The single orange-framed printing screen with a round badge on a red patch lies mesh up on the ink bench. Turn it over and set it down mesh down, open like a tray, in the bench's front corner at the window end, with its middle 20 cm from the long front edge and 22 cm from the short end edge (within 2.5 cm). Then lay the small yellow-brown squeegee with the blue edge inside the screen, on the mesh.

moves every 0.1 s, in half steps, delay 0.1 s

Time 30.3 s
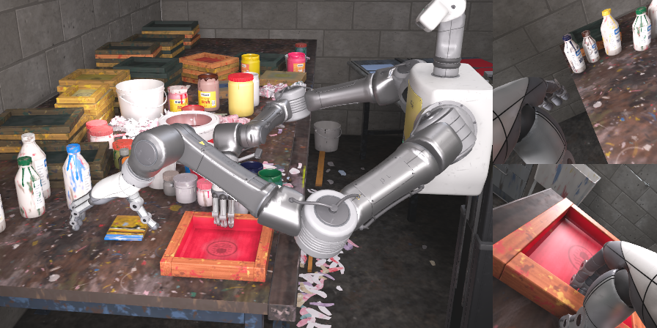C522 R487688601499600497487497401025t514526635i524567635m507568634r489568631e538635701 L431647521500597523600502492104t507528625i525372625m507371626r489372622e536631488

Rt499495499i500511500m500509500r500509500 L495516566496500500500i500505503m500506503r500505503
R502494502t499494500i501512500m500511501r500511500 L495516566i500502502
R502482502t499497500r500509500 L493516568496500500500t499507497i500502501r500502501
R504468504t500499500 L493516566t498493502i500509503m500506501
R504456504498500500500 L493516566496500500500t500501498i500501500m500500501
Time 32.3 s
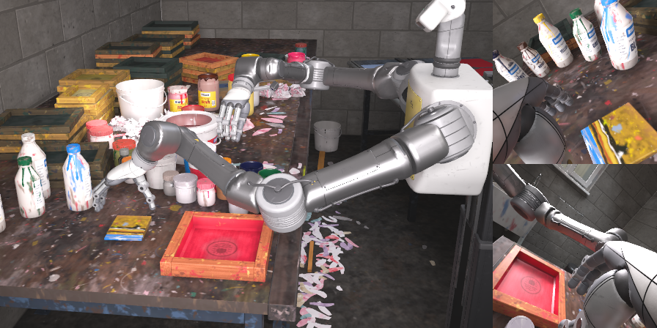C522 R491639634487593466469463412043t514521634i525581635m507580635r489581631e561620737 L421669588500599513600501493104t508517629i525380631m507381631r489379627e519641532

L495526558500500500500
L497524552
L498520540
L499510524
hold
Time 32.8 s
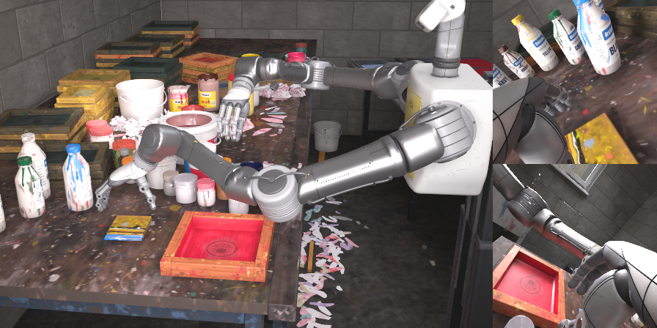C522 R491639634487593465469463412043t514521634i525581635m507580635r489581631e561620737 L419676602501599512600500492104t508517629i525380631m507381631r489379627e518642545

hold
hold
hold
hold
R502496498 L502500496
R502496496
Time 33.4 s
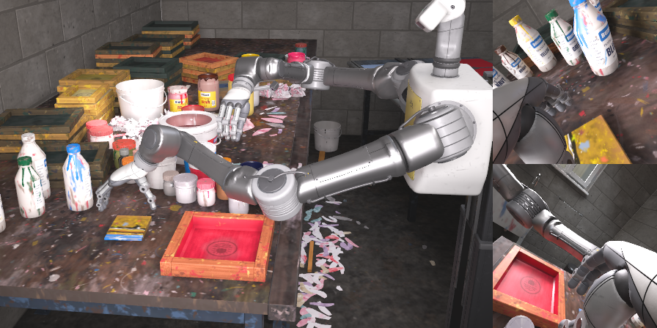C522 R491639634487593465469463412043t514521634i525581635m507580635r489581631e561620737 L419676603500599512600501492104t508517629i525380631m507381631r489379627e518642546

L504498496
hold
hold
L502510498
L502524498
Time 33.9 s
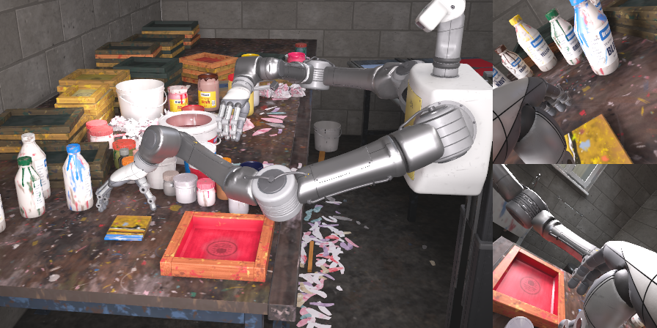C522 R491639633487593465469463412043t514521634i525581635m507580635r489581631e561620737 L419677603500599512600501492104t508517629i525380631m507381631r489379627e518642546

L504538498e502508508
L504542500
L504538500
L504532500
L504526498
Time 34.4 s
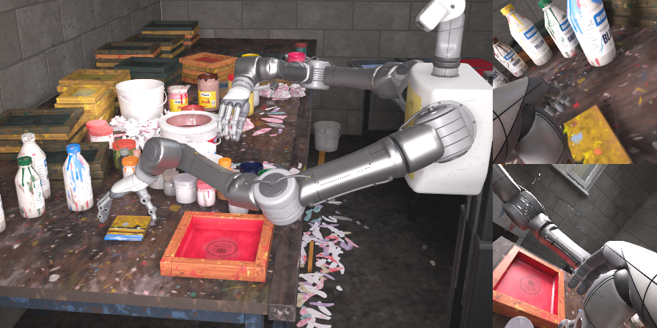C522 R491639633487593465469463412043t514521634i525581635m507580635r489581631e561620737 L419686603500599512600501492104t508517629i525380631m507381631r489379627e519645546

L504520498
L502510498
hold
L504498498498500500500
Lt500497501i500503501m500501501r500501501
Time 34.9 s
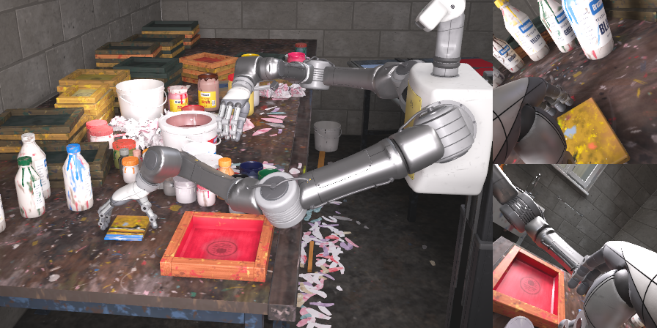C522 R491639633487593465469463412043t514521634i525581635m507580635r489581631e561620737 L419690603500599512600501492104t508517629i525380631m507381631r489379627e520647547

Lt501494503i500506503m500505503r500505503
Lt501491504i500509504m500508504r500508504
Lt501489503i500510503m500510503r500511503
Lt501490502i500511502m500511501r500511502
Lt501492501i500503501m500511501r500510501
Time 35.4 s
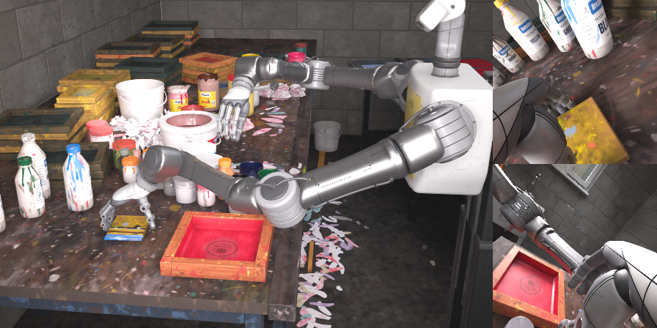C522 R491639633487593465469463412043t514521634i525581635m507580635r489581631e561620737 L419690603500599511600501492104t509509633i525389635m507387635r489387631e520647547

Lt499508497m500506500r500505500
Lt499501499i500506501m500502500r500501500
Lt499483502i499515501m500505500r500502500
Lt500466503i499523502m500510501r500505501
Lt500463502i499522501m500512501r500506501
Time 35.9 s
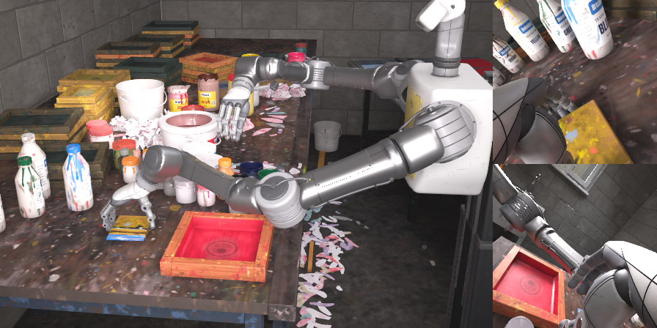C522 R491639633487593465469463412043t514521634i525581635m507580635r489581631e561620737 L419690603500599511600501492097t509508632i525396636m507394635r489394631e520647547

Lt500461502i499528499m500517499
Lt501457502
Lt501456502
Lt501455502m499514499
L502498498t501455501
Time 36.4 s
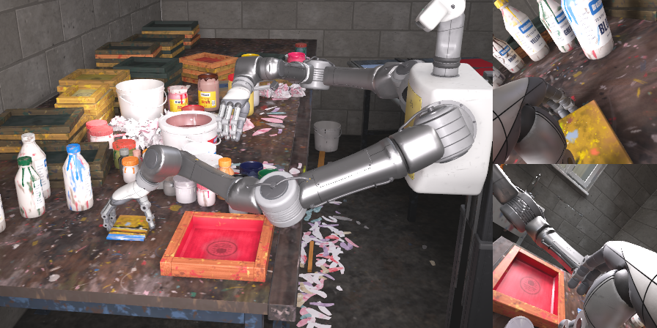C522 R491639633487593465469463412043t514521634i525581635m507580635r489581631e561620737 L419690603501599511600500492094t509508633i526399635m507398635r489397632e520647547

L502492498t501456501
L504484498t501456501
L504472498t501456501
L506464498t501456501
L508456498t501456501
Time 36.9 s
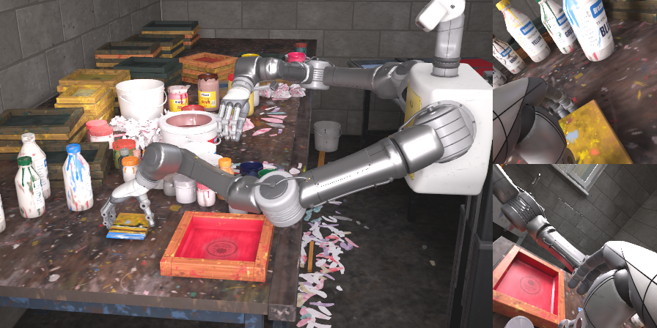C522 R491639633487593465469463412043t514521634i525581635m507580635r489581631e561620737 L419687603500599511600500492094t509508633i525399635m507398635r489397632e519645546

L510454496t501456501
L512460495t502456501
L514472493t502456501i498526499
L510486496t502456501
Lt502456501
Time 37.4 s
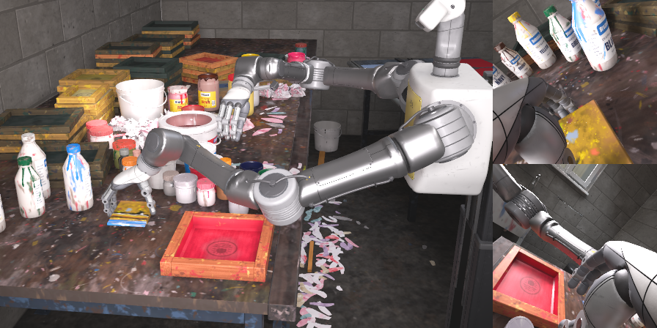C522 R491639633487593465469463412043t514521634i525581635m507580635r489581631e561620737 L421678602500599511600501492094t509508633i525399635m507398635r489397632e519644543

Lt502456502
Lt502456502
L504496498t502457502
Lt502456502
L510494496t502456502
L518488493t502456502
L537478484t502456502
